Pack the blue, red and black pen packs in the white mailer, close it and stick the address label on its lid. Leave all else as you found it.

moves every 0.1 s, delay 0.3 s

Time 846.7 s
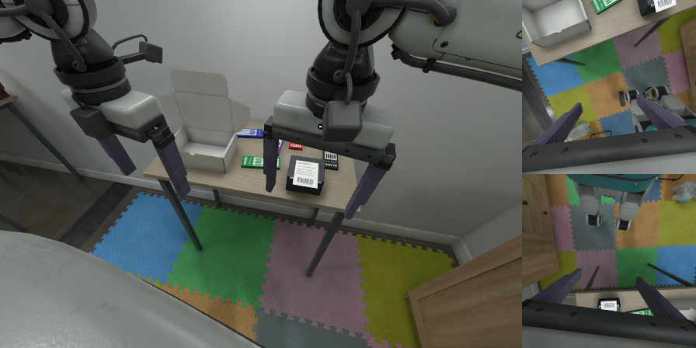C546 R521571303500600500409500541128e586513268 L449573315500600500591500459128e381504284 E524546

hold
B501500504
B502500514
B505500528
L499500500 B507500542
R499500501 B509501554
B511501563
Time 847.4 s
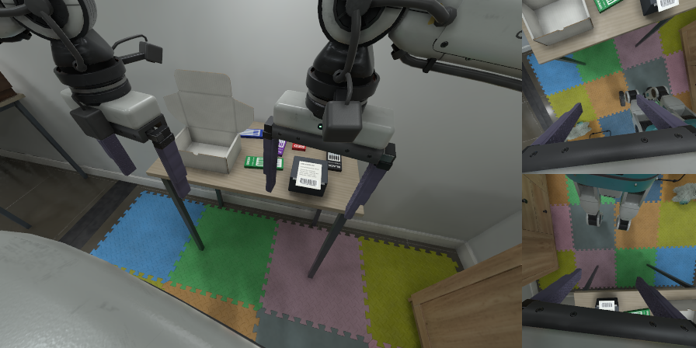C546 R521571303500600500409500540128e587513267 L449573315500600500591500459128e381504285 E524546

L499500500 B512501569
B512500571
B512500572
B512501569
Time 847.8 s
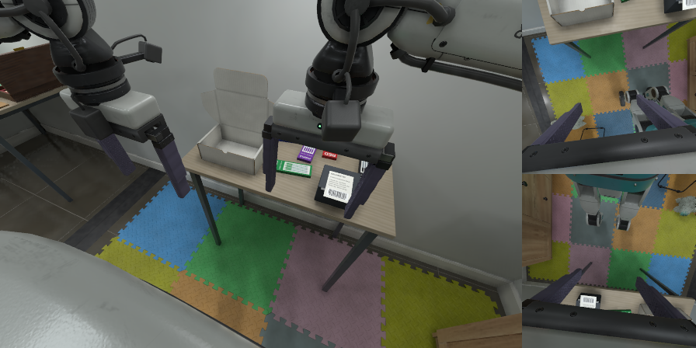C546 R520571303500600500409500540128e587513265 L449573315500600500591500459128e382504286 E524546

R499500500 B511501564
B510501556
B508500545
R501500499 B505500532
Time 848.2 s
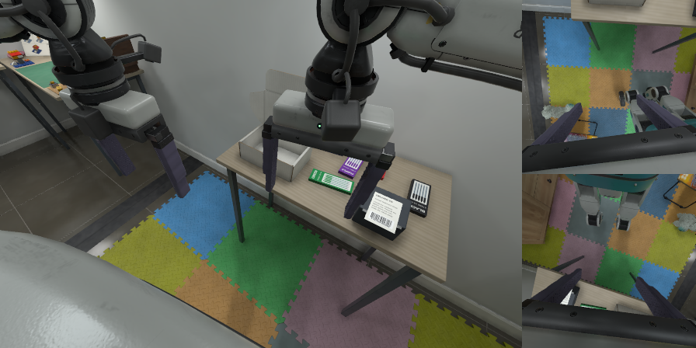C546 R520571303500600500409500540128e587513265 L449573315500600500591500459128e382504286 E524546

B503500518
R501500500 B503500506
R501500500 L501500500 B511500500
B524500499
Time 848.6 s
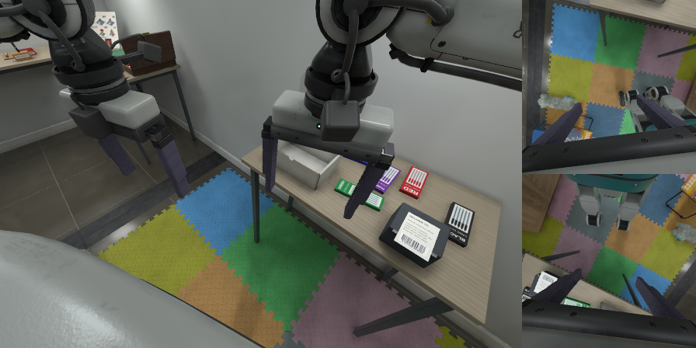C546 R520571303500600500409500541128e586513267 L449573315501600500591500459128e381504284 E524546

B538500500
B549500501
B557500501
B560500501
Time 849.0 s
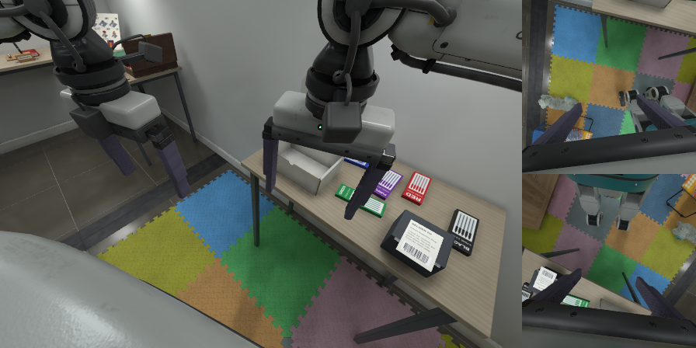C546 R521571303500600500409500541128e586513267 L449573316500600501591500459128e380504282 E524546

B559500501
B554500500
B545500500
B534500500
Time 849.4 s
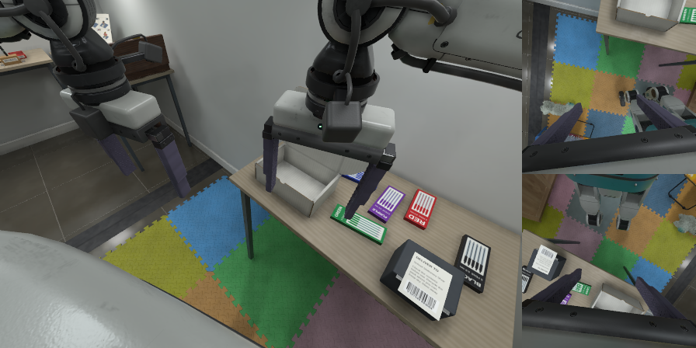C546 R521571303500600500409500541128e585513265 L449573315500600500591500459128e379504281 E524546

B521500500
hold
hold
hold
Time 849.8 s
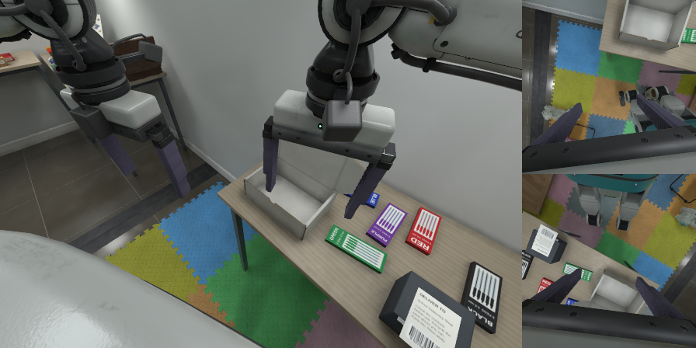C547 R521571303500600499409500541128e586513266 L449573315500600500591500459128e380504282 E524546

hold
hold
hold
hold
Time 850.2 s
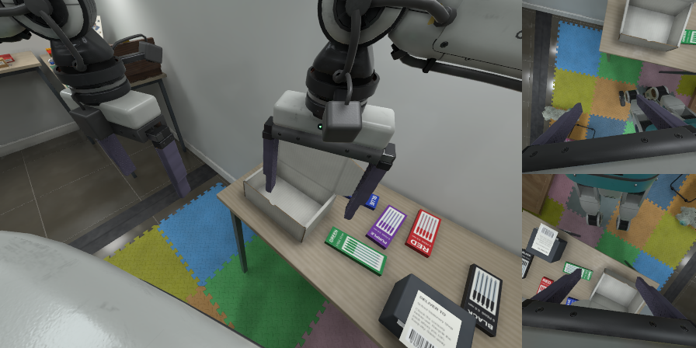C546 R521571303500600500409500540128e586513268 L449573315500600500591500459128e381504284 E524546

E497500
E479502
E449505
E416508
E393511
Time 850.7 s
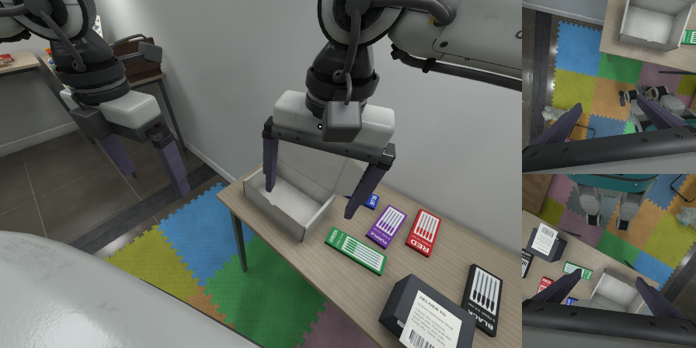C546 R520571303500600500408500540128e586513268 L449573315500600500591500460128e381504284 E524546

E388511
E402510
E433507
hold
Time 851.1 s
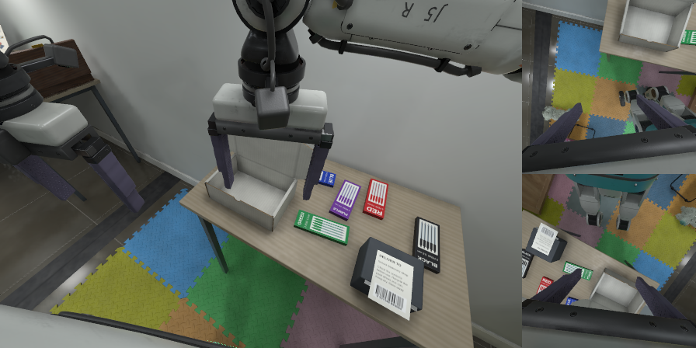C548 R498571306500600500401500512128e571513292 L426572297500600500599500488128e370503246 E507548

hold
hold
hold
hold
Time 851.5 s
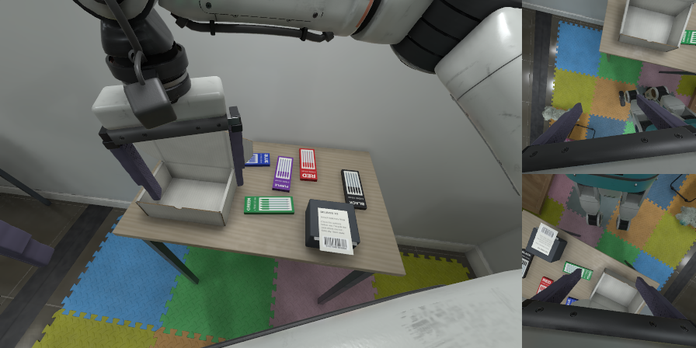C550 R473570302500600500403500477128e546512313 L408572268500600500597500523128e373503202 E487550

hold
R503501507500502501460
R507501516500506502460
R512501529499512504460
R516501539498517505500
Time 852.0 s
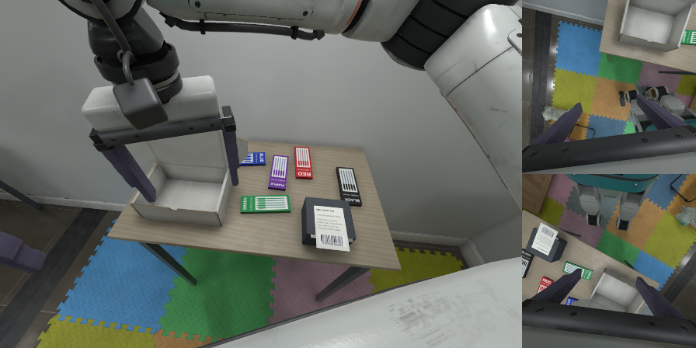C550 R472570301500600500403500476128e545512314 L408571267500600500597500524128e373503200 E486550

R520502546498521507467
R520502548498524508500
R520503549497527508500
R519505549496528509500
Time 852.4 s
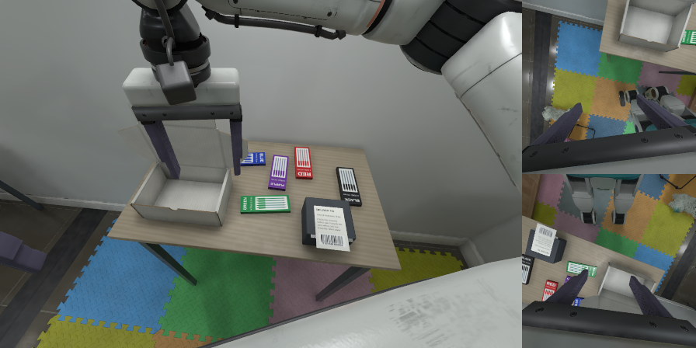C550 R476570313495600499400495492089e554514316 L408571267500600500597500524128e373503200 E486550

R518510549495529509500
R517513548494530509500
R515519546492530508500
R513526544491530508500
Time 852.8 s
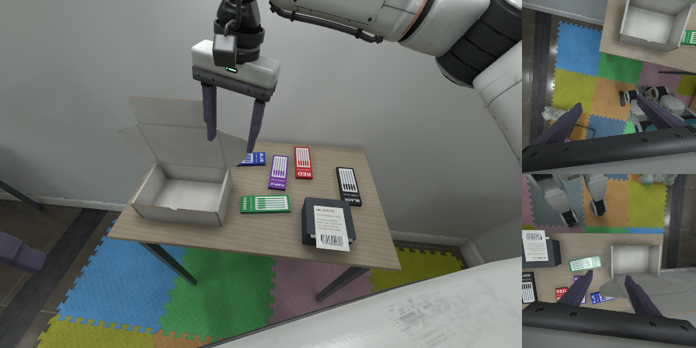C550 R485572334481598498407483532076e569520317 L408571267500600500597500524128e373503200 E486550

R510533540491529508500
R508537536491528508500e506521500
R506541532490526508500e501520501
R504543529489525507500e495525501
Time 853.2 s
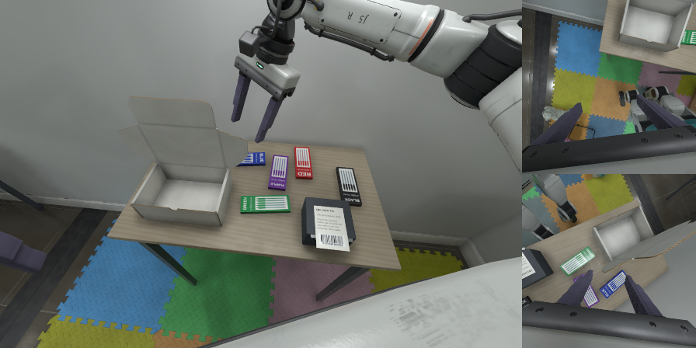C550 R492581355468595498434479572076e576528317 L408571267500600500597500524128e373503200 E486550

R503545527489522506500e489527501
R502544526490519506500
R502538522492515504500
R501530516495510503500
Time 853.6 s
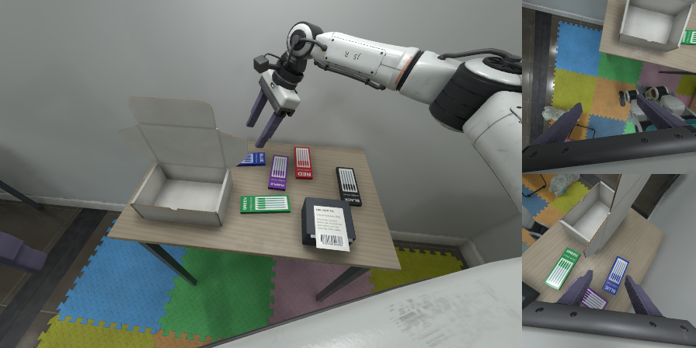C550 R495598370457590498471488595076e576538317 L408572267500600500597500524128e373503200 E486550

R497519509498505501500
R496512503500502500500
R496505500
hold
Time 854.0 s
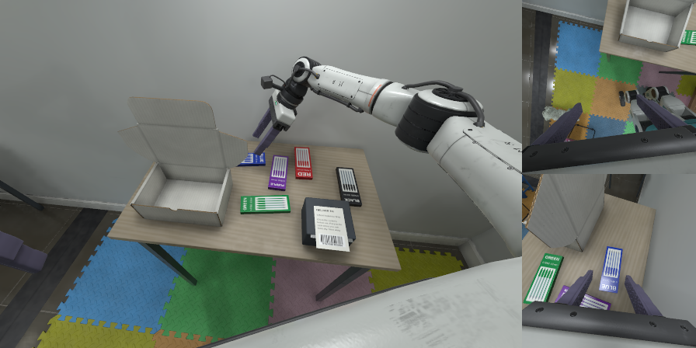C550 R496615379450587497494500600076e568548317 L408572267500600500597500524128e373503200 E486550

hold
hold
R496505501
R491511501
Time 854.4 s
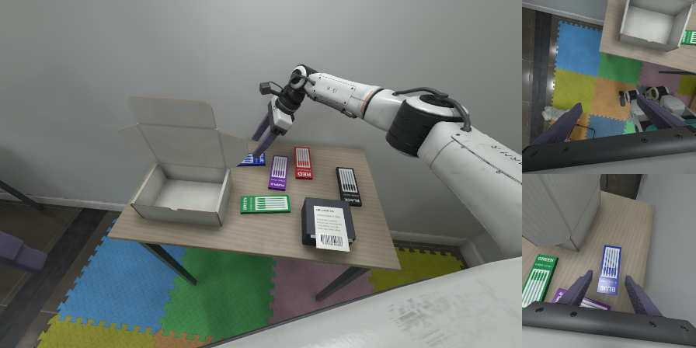C550 R495619380450587498496500600076e566549317 L408572267500600500597500524128e373503200 E486550

R485519500
R482525501
R483525501
R486521501
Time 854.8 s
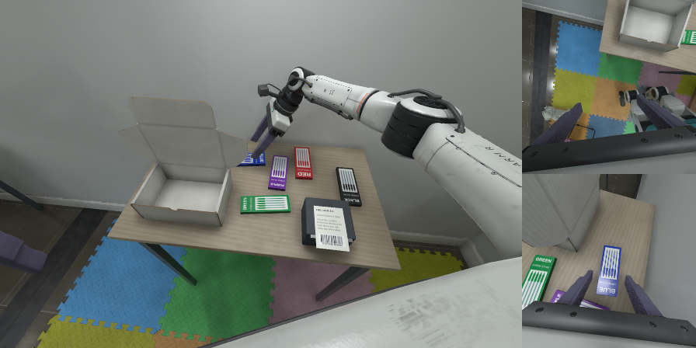C550 R493621380450587498496500600076e563550317 L408572267500600500597500524128e373503200 E486550

R491515501
R494510500
hold
R499501500
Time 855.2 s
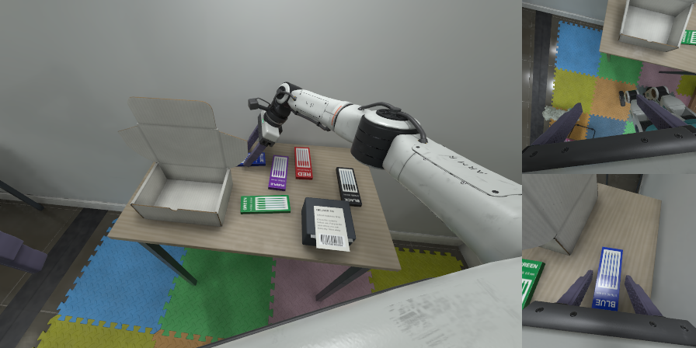C550 R486631380450587498496500600076e550555315 L408572267500600500597500524128e373503200 E486550

hold
R500500500500500500478
hold
R500500500
